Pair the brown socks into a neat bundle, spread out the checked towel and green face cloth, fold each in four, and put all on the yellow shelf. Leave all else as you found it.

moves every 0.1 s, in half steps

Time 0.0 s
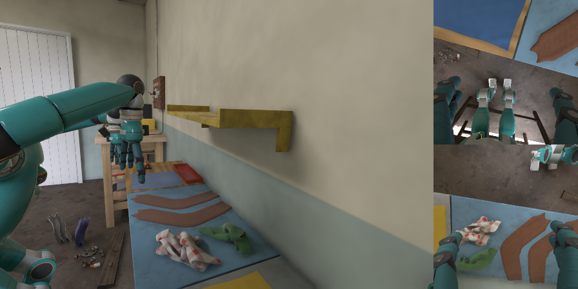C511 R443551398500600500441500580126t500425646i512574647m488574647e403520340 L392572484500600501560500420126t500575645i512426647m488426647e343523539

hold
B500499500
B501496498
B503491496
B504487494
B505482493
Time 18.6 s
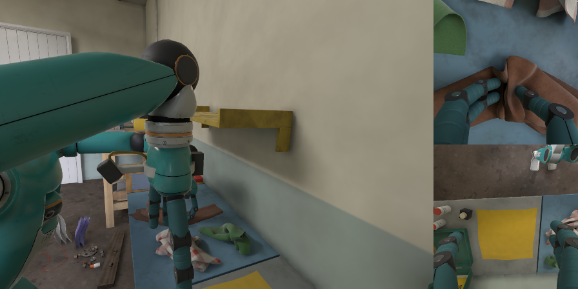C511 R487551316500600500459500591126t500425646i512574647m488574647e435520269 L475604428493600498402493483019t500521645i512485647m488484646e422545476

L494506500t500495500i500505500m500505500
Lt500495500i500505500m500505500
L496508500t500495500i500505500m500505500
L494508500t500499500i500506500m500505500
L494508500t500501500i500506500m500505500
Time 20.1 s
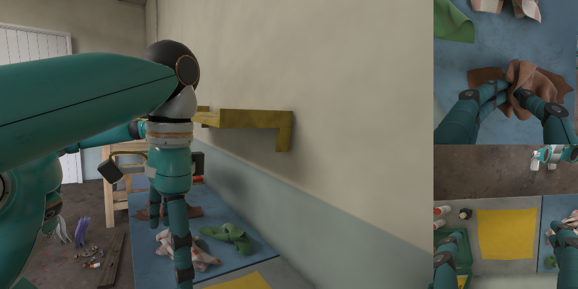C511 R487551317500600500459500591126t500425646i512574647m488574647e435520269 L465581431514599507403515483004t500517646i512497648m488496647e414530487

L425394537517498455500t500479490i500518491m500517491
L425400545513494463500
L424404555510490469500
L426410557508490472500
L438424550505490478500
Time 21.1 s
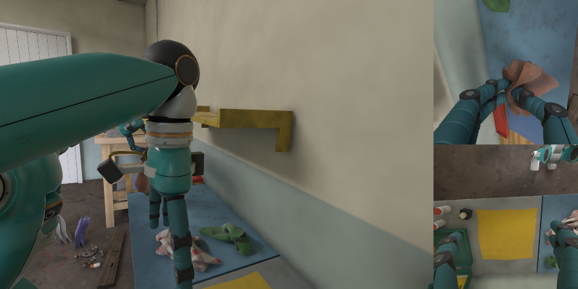C511 R487551316500600500459500591126t500425646i512574647m488574647e435520269 L440546449552582523420557480001t500516645i512498648m488497647e387511505

hold
hold
hold
hold
hold
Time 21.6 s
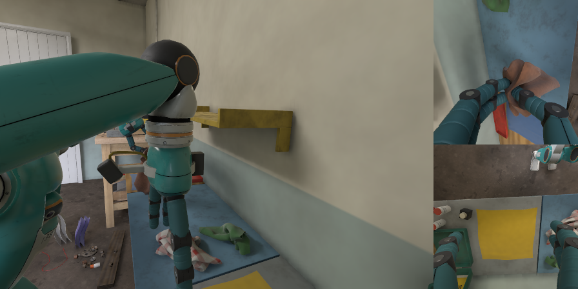C511 R487551317500600500459500591126t500425646i512574647m488574647e435520269 L440546449552582523420557480001t500516645i512498648m488497647e387511505

hold
hold
hold
hold
hold
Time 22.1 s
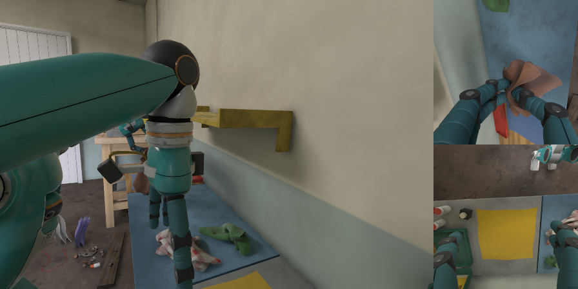C511 R487551317500600500459500591126t500425646i512574647m488574647e435520269 L440546449552582523420557480001t500516645i512498648m488497647e387511505

hold
hold
hold
hold
hold
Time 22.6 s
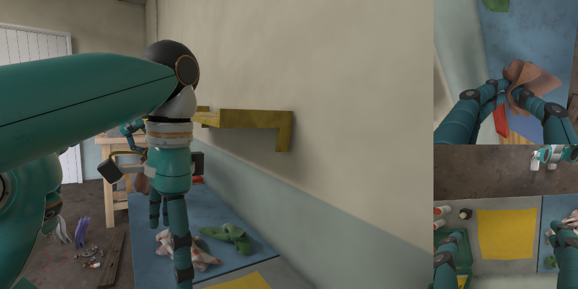C511 R487551317500600500459500591126t500425646i512574647m488574647e435520269 L440546449552582523420557480001t500516645i512498648m488497647e387511505

hold
hold
hold
hold
hold
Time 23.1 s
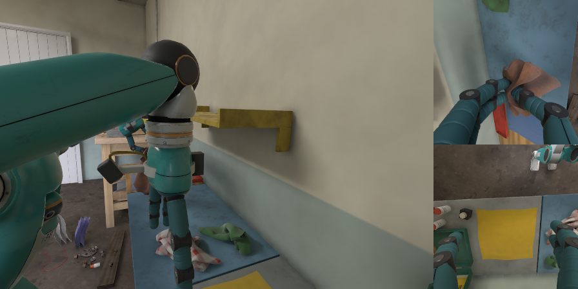C511 R487551317500600500459500591126t500425646i512574647m488574647e435520269 L440546449552582523420557480001t500516645i512498648m488497647e387511505

hold
hold
hold
hold
hold
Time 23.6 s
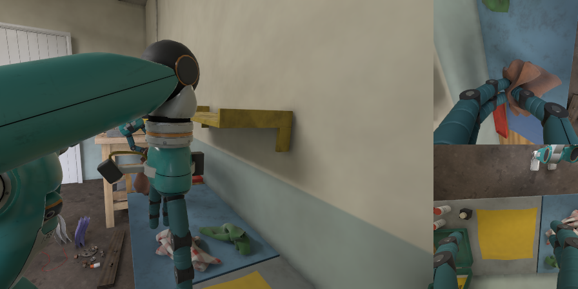C511 R487551317500600500459500591126t500425646i512574647m488574647e435520269 L440546449552582523420557480001t500516645i512498648m488497647e387511505

hold
hold
hold
hold
L500476504500500496500e488484497
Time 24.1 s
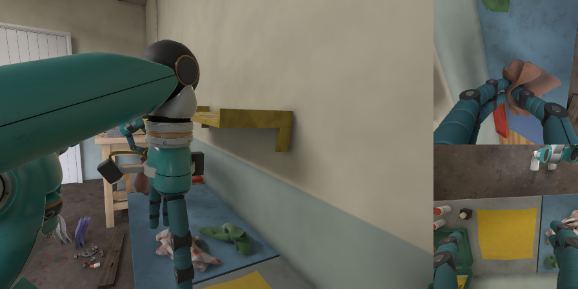C511 R487551317500600500459500591126t500425646i512574647m488574647e435520269 L440546449552582523420557480001t500516645i512498648m488497647e387511505

L499448508502500494500
L497416514505500490500e464454496
L495392520505500488500e454446493
L493376522505498484500e459452491
L495374522507498484500e471460488
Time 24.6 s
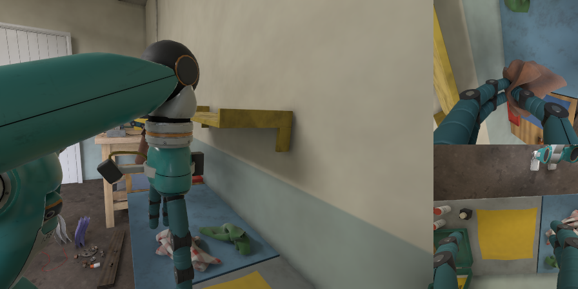C511 R487551317500600500459500591126t500425646i512574647m488574647e435520269 L439519454561575527427566482001t500516645i512498648m488497647e378500504

L497376522507500486500
L497374522507500484500
L500376528507498484500
L508380535507500484500
L519386539507500486500e489472481
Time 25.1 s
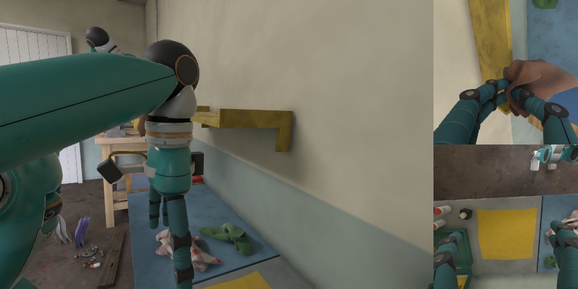C511 R487551316500600500459500591126t500425646i512574647m488574647e435520269 L440486462570565531436576486001t500515645i512498648m488497647e374491500

L529394546509500487500
L553420548509502489500
L579450551509502491500
L601480553506502494500
L613498552506502494500
